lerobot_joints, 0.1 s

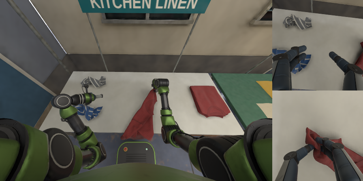R joints -3 13 97 9 -66 157, 632 -191 891, 13 -10 -99, -92 -38 -8, 0, tips 0 -12 143, 12 2 146, -12 4 145. L joints 32 -2 140 61 -113 81, 462 299 1060, 64 -1 -77, -1 -100 0, 60, tips 0 40 145, 12 -38 146, -12 -38 147. Torso joints 637. Base. Head 0 55. Camera 106 1 1632, 57 0 -82, 0 -100 0
{"right_j1.pos": -3.0, "right_j2.pos": 13.2, "right_j3.pos": 97.1, "right_j4.pos": 8.6, "right_j5.pos": -65.6, "right_j6.pos": 157.5, "right_grip.pos": 0, "right_thumb_x.pos": 0.0, "right_thumb_y.pos": -11.6, "right_thumb_z.pos": 142.9, "right_index_x.pos": 11.5, "right_index_y.pos": 2.4, "right_index_z.pos": 146.2, "right_middle_x.pos": -11.5, "right_middle_y.pos": 3.6, "right_middle_z.pos": 145.3, "left_j1.pos": 32.2, "left_j2.pos": -2.4, "left_j3.pos": 140.2, "left_j4.pos": 61.2, "left_j5.pos": -112.9, "left_j6.pos": 81.0, "left_grip.pos": 48, "left_thumb_x.pos": 0.0, "left_thumb_y.pos": 39.7, "left_thumb_z.pos": 145.0, "left_index_x.pos": 11.5, "left_index_y.pos": -37.7, "left_index_z.pos": 146.4, "left_middle_x.pos": -11.5, "left_middle_y.pos": -38.0, "left_middle_z.pos": 146.6, "t1.pos": 637.4, "forward.pos": 0.0, "left.pos": 0.0, "turn_left.pos": 0.0, "pan.pos": 0.0, "tilt.pos": 55.0}

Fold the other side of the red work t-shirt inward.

{"right_j1.pos": -3.1, "right_j2.pos": 13.2, "right_j3.pos": 97.2, "right_j4.pos": 8.5, "right_j5.pos": -65.6, "right_j6.pos": 157.6, "right_grip.pos": 0, "right_thumb_x.pos": 0.0, "right_thumb_y.pos": 15.0, "right_thumb_z.pos": 126.6, "right_index_x.pos": 11.5, "right_index_y.pos": -22.2, "right_index_z.pos": 131.4, "right_middle_x.pos": -11.5, "right_middle_y.pos": -17.3, "right_middle_z.pos": 133.2, "left_j1.pos": 32.3, "left_j2.pos": -2.4, "left_j3.pos": 140.2, "left_j4.pos": 61.3, "left_j5.pos": -112.9, "left_j6.pos": 81.0, "left_grip.pos": 48, "left_thumb_x.pos": 0.0, "left_thumb_y.pos": 40.1, "left_thumb_z.pos": 145.0, "left_index_x.pos": 11.5, "left_index_y.pos": -37.8, "left_index_z.pos": 146.3, "left_middle_x.pos": -11.5, "left_middle_y.pos": -38.1, "left_middle_z.pos": 146.5, "t1.pos": 637.4, "forward.pos": 11.8, "left.pos": -59.2, "turn_left.pos": 0.0, "pan.pos": 0.0, "tilt.pos": 54.8}
